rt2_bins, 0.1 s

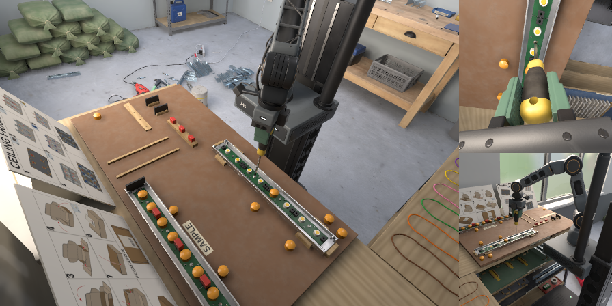R 394 246 209, 0 0 -100, -93 -37 0, 31. Base. Camera 850 581 680, -50 -50 -71, -77 64 9

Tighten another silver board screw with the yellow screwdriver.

0 129 128 128 129 128 84 197 128 128 128
